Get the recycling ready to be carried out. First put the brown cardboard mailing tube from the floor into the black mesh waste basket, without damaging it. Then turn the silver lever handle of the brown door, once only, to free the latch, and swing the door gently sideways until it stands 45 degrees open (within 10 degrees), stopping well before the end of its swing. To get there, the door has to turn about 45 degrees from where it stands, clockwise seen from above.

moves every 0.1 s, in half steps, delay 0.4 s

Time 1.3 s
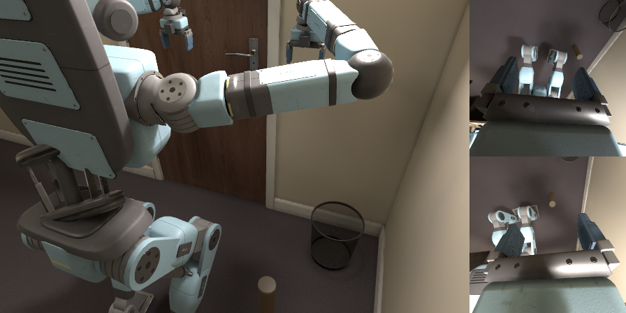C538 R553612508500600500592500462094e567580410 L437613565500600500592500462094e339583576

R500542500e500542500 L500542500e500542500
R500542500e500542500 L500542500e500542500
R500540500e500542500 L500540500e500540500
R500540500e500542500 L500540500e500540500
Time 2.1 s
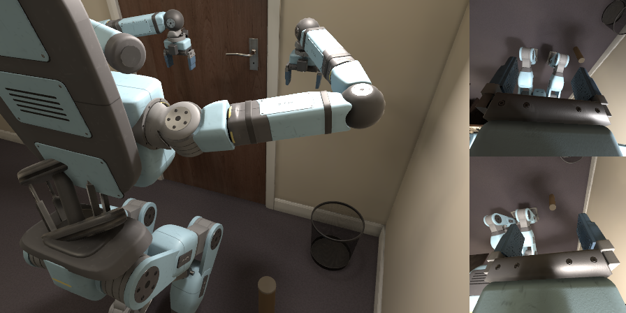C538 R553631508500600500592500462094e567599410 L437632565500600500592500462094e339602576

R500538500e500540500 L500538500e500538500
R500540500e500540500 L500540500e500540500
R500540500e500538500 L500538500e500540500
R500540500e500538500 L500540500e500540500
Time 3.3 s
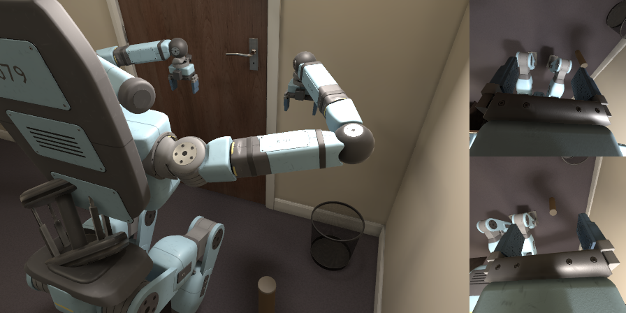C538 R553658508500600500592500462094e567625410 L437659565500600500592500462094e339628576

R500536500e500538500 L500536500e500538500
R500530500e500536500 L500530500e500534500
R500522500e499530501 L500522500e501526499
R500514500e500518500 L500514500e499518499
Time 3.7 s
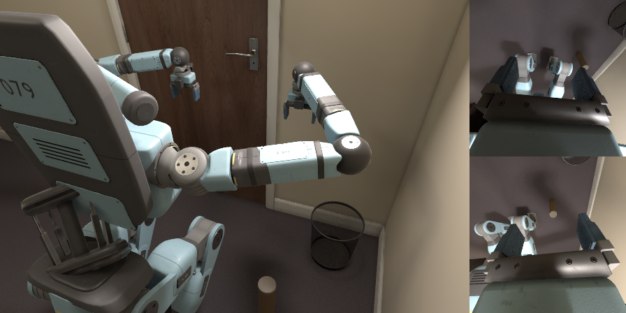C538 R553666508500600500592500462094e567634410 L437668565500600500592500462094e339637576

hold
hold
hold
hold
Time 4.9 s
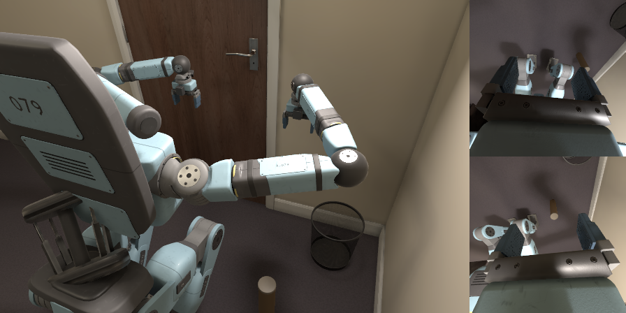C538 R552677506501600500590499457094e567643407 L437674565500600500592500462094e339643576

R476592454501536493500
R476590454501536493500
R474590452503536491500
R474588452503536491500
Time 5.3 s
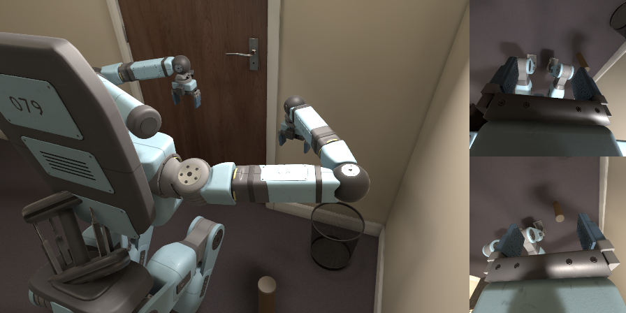C538 R547696497508600501576494436094e566650398 L437674565500600500592500462094e339643576

R476586451501536490500
R474586449501536490500
R473586448503536491500
R473584448503536491500
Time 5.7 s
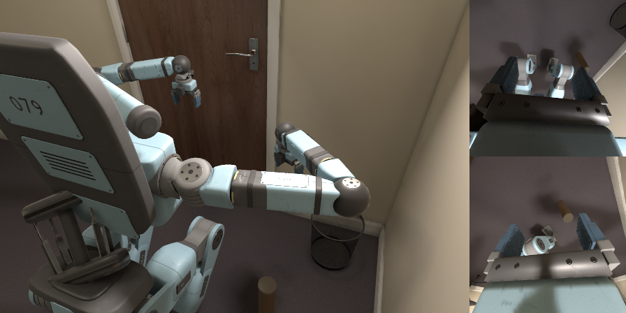C538 R541716487515599500555492417094e565656392 L437674565500600500592500462094e339643576

R473584448501536493500
R473584448501536493500
R471582446503536491500
R471582444503536491500
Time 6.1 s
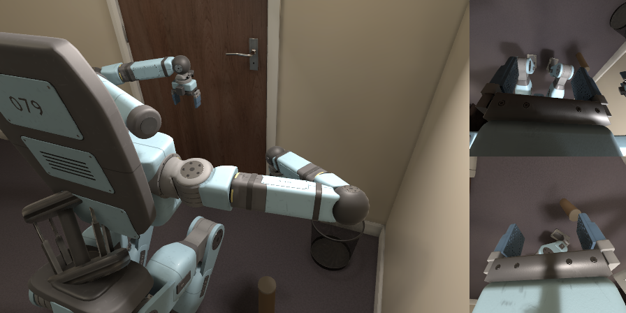C538 R536736475521598496529490405094e564659391 L437674565500600500592500462094e339643576

R471582444503536491500e503528520
R471580444503536491500
R470580442503538491500
R470578442501538490500
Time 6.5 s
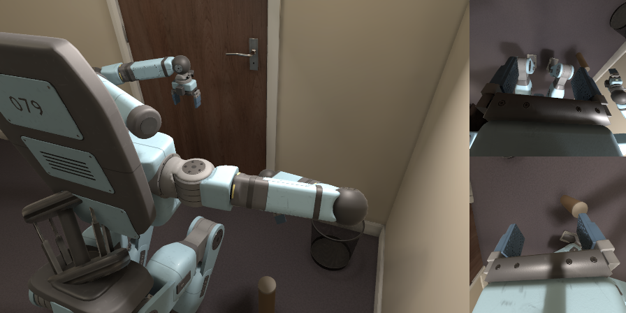C538 R529754464526596491501491400094e565662394 L437674565500600500592500462094e339643576

R468578441500536492500e497550528
R468580438501536493500e495552525
R468578438503536491500
R470570442503534491500
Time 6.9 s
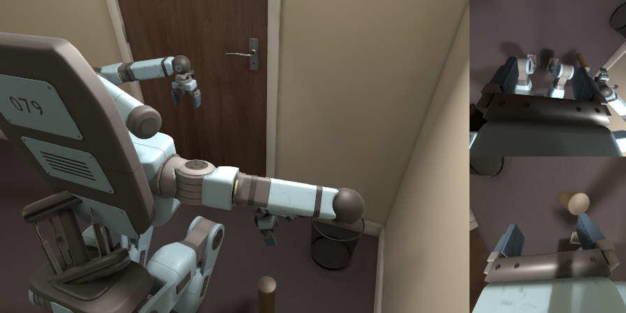C538 R523772451529595485473493404094e566670401 L437674565500600500592500462094e339643576

R473562448503530494500
R479546462501522496500
R486528477500512497500
R496512490
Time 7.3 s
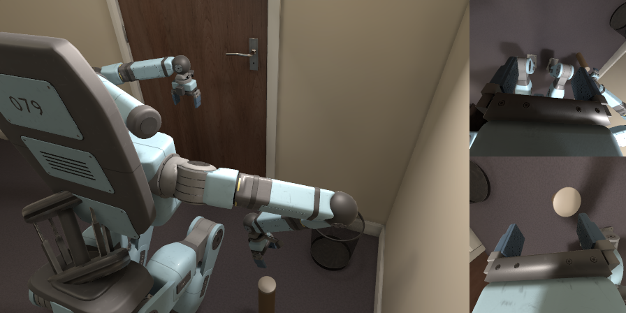C538 R516790437530593478447497415094e564682407 L437674565500600500592500462094e339643576

R500502497500502500500
R500500500
hold
R500502500
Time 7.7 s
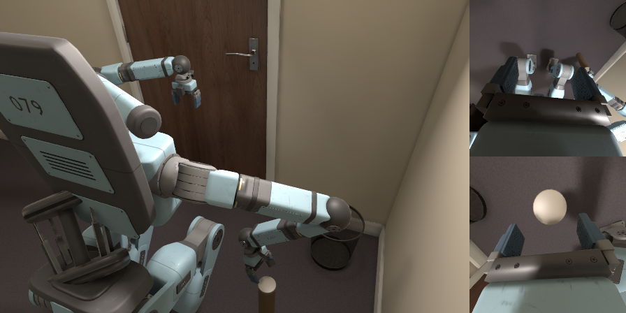C538 R512799430530592475436500423094e563687409 L437674565500600500592500462094e339643576

R504512499
R508526494
R513550487
R517570483
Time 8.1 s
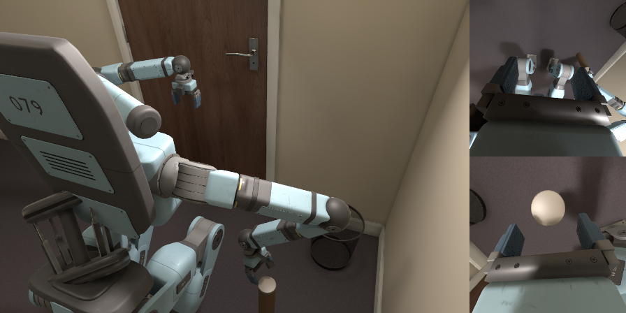C538 R512799430530592475435500424094e563687409 L437674565500600500592500462094e339643576

R520578483e489536523
R520572483e489534523
R515552487
R510532490
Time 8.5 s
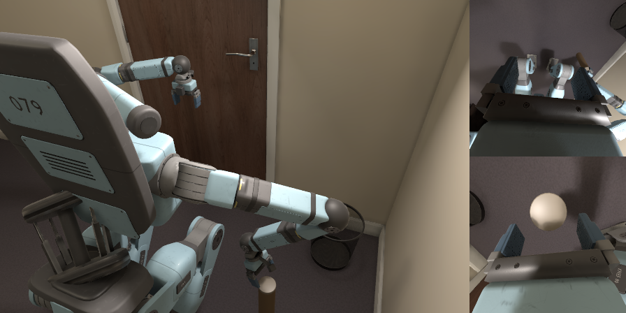C538 R514807428530592475435500424094e562692411 L437674565500600500592500462094e339643576

R504516496
hold
hold
hold
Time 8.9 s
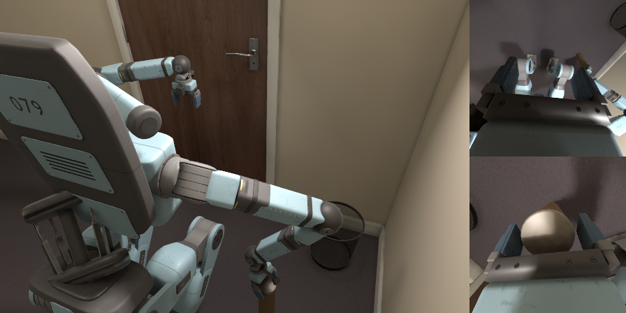C538 R518821424530592474435500424094e560698414 L437674565500600500592500462094e339643576

R500498500500498500479
hold
hold
hold
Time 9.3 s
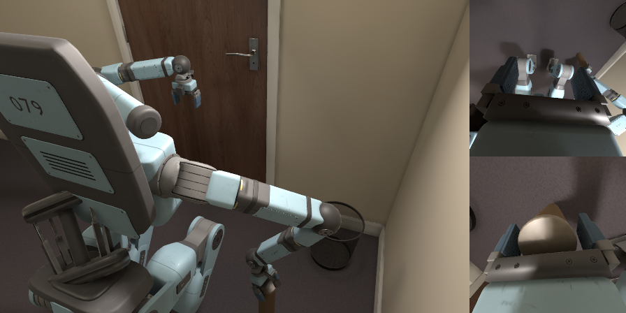C538 R518822424530592475435500424094e559699415 L437674565500600500592500462094e339643576

R500494500
R500482500
R501458501
R504430504
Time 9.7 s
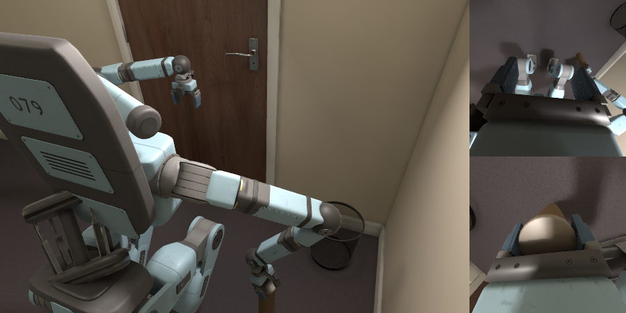C538 R518822424530592475436500423075e559699414 L437674565500600500592500462094e339643576

R513412513500496500500
R526404522500492500500
R537408534500488500500
R547414544501484499500
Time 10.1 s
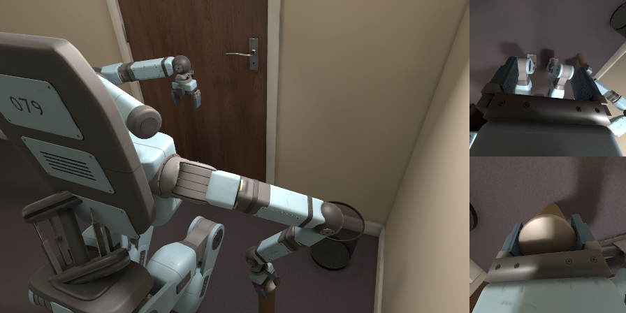C538 R519815424530592475436500423075e562692410 L437674565500600500592500462094e339643576

R554418548501482499500
R556420549500482500500
R556422552500482500500
R556420552500482500500
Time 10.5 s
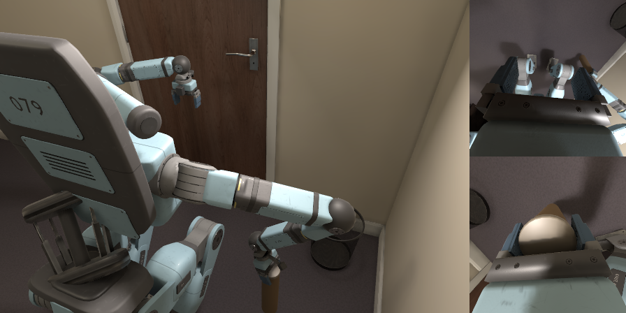C538 R525795430532592477442500419075e564677399 L437674565500600500592500462094e339643576

R556420549501484499500
R554420551501482499500
R556422552499482499500
R557426553500482500500
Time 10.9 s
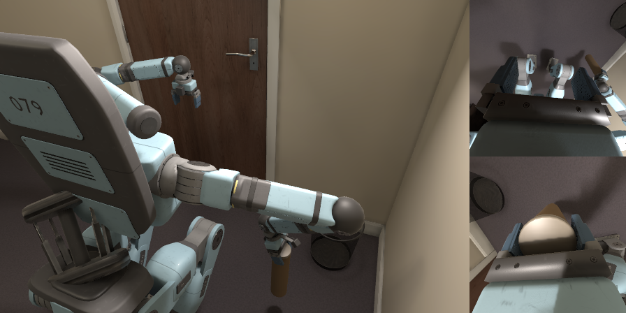C538 R537777441534592482454500411075e563666388 L437674565500600500592500462094e339643576

R561430555501480499500
R565436559501476499500
R568444565501474499500
R573454569501474499500
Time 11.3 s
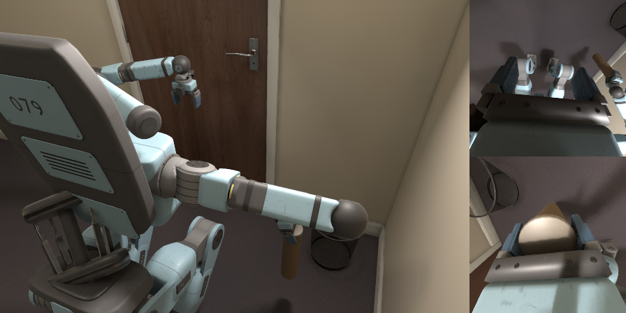C538 R549759453536592486466499406075e561660381 L437674565500600500592500462094e339643576

R574464570500472500500
R577472573500470500500
R578480574501468499500
R580488573501468499500e516504547
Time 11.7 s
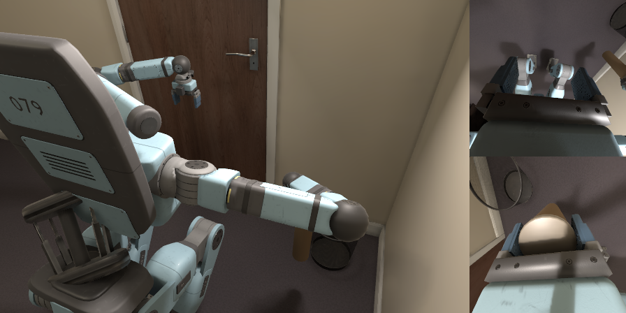C538 R564746466538592494484500401075e561659381 L437674565500600500592500462094e339643576

R578496574501468499500e517500554
R580498576501466499500
R578498574500466500500
R578500574500468500500
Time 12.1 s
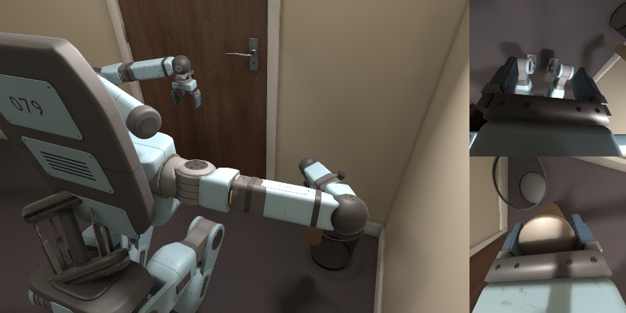C538 R581741483538592503507500400075e564661390 L437674565500600500592500462094e339643576

R575500572500468497500
R570500566500470497500
R554500553500478500500
R536500535500486500500
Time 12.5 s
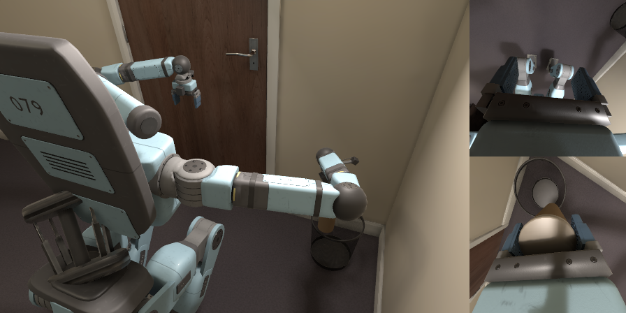C538 R599740499536592513532500405075e567662403 L437674565500600500592500462094e339643576

R519500518501492499500
R507500507501496499500
hold
hold
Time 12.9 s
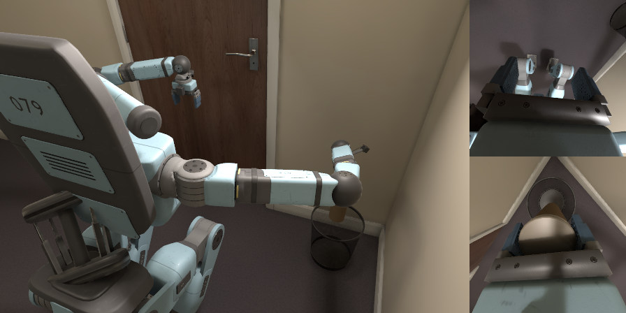C538 R613740513533592519550500413075e568664415 L437674565500600500592500462094e339643576

hold
hold
R500512500
R500528500
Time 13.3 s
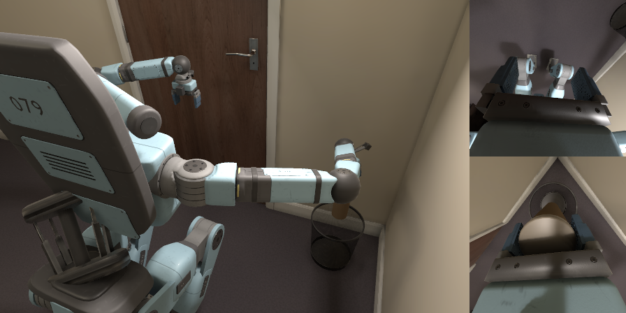C538 R614740514533592521552500415075e568664416 L437674565500600500592500462094e339643576

R500552500
R500574500
R499592499499500501500e497524537
R500600497
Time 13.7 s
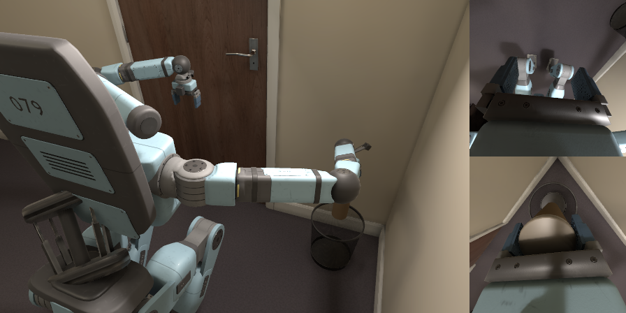C538 R614742514533592521552500415075e568665416 L437674565500600500592500462094e339643576

R500602500
R500604500
R500602500
R499602499
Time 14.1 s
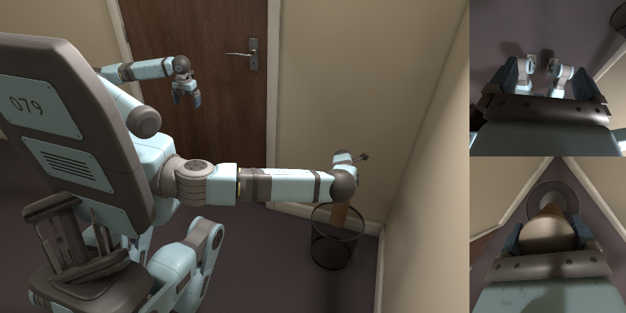C538 R614760514533592520552500415075e567671424 L437674565500600500592500462094e339643576

R499602499
R500602500
R500602500
R500600500
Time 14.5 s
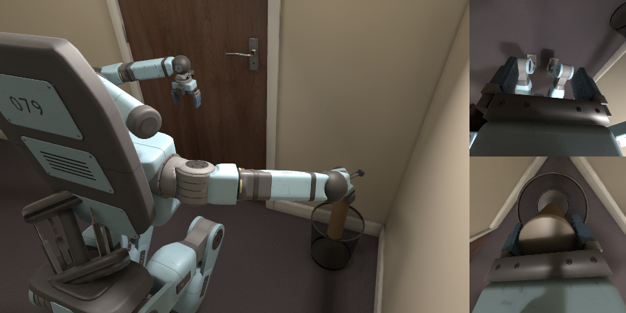C538 R615783514533592520552500415075e564683433 L437674565500600500592500462094e339643576

R500584500
R500566500
R501546501
R500530500
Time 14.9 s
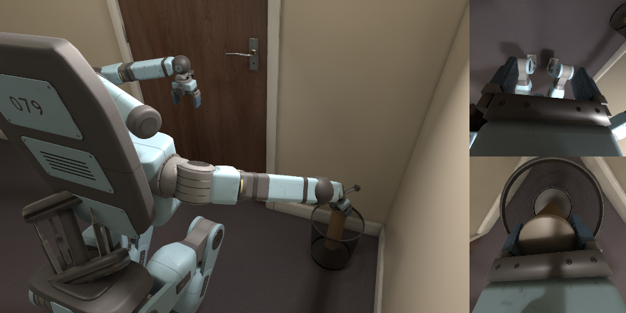C538 R614807514533592520552500415075e555700444 L437674565500600500592500462094e339643576

R500514500
hold
hold
R499502499499500499519
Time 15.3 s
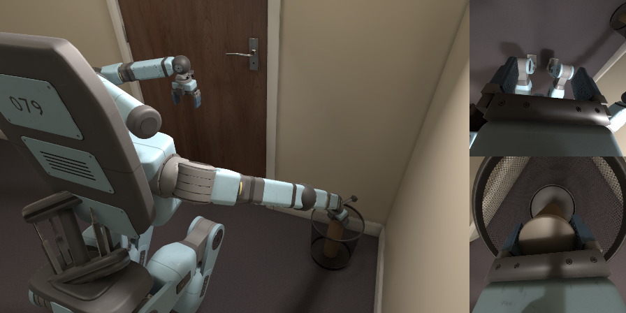C538 R614820514533592520552500415075e546712451 L437674565500600500592500462094e339643576

hold
R500502500
hold
R500498500
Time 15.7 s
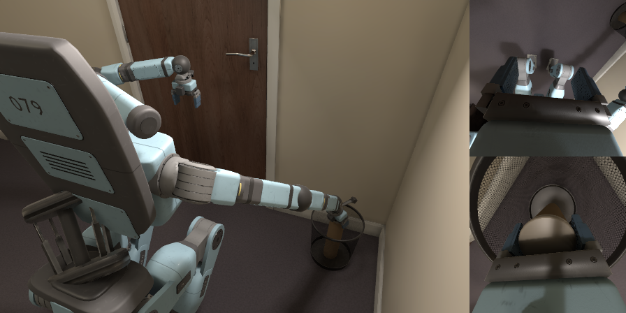C538 R614821514533592520552500415075e545712452 L437674565500600500592500462094e339643576

R497488500 L504496504500498497500
R494474497 L510490507500494492500
R491452492 L518482513497490483500
R486432489 L526476520496486476500
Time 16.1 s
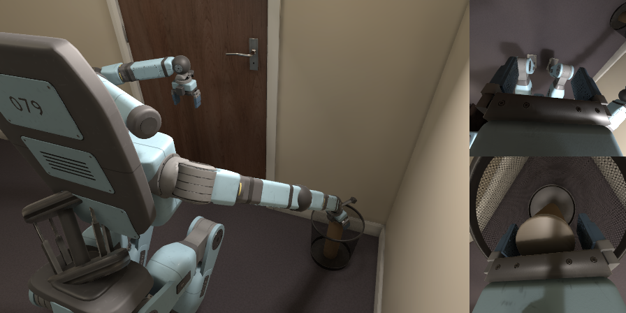C538 R614821514533592520552499415094e545713452 L437674565500600500592500462094e339643576

R482416487 L530472524496482473500
R482406487e548410443 L534468525496480470500
R487410490 L536466527494480469500
R493422493 L536468527494480469500
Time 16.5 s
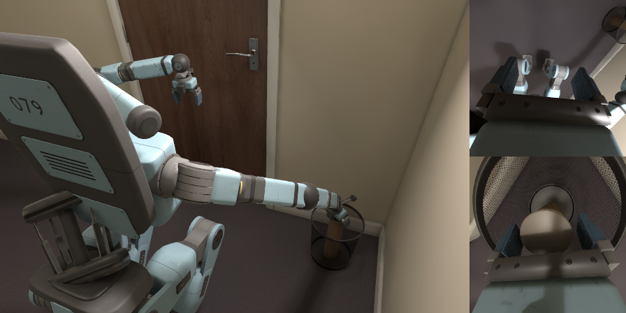C538 R613814513534592520552499415094e555700444 L440671567509600499594491467094e338644576

R496444496 L537468528497480469500
R499466499 L537466528497480469500
R500486500 L534466528496480468500e496510501
R500496500 L534468528494480469500e494506500
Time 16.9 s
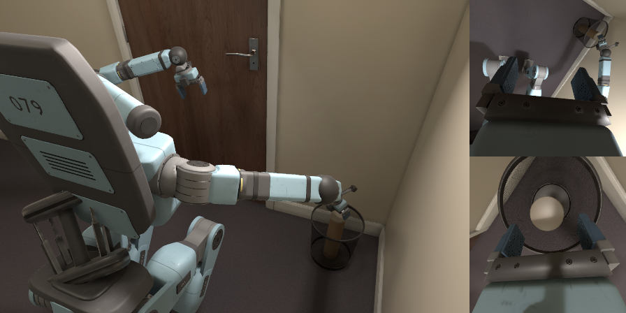C538 R609794510534592520552499415094e564684432 L448664573532595498593469483094e337647577

R499500501501500501500 L534468528494480469500
L534466528497480469500
R501498501 L534464528497480469500
L534466528494480469500
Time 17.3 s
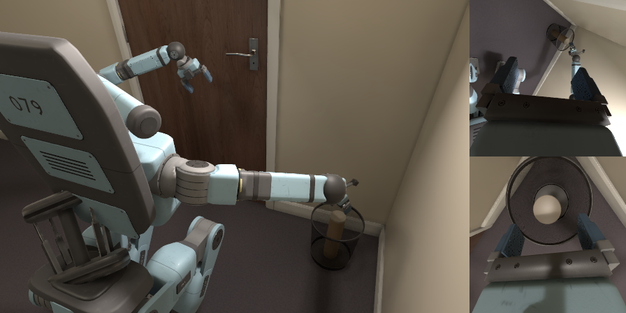C538 R609788510534592520552499415094e565681430 L456656579553585501585447498094e336649577

L533466529496480468500
L531464528497480469500
L531464528496480470500
L533464529494480469500
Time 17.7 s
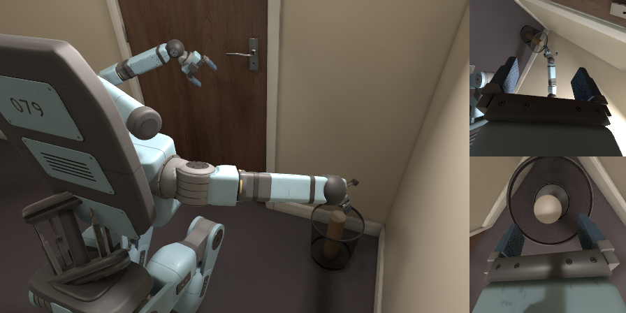C538 R609788510533592520552500415094e565681429 L463649585571570508569429512094e337651577

L531464531496480468500
L530464529497480469500
L530466527496480470500e518506498
L526470525496482473500
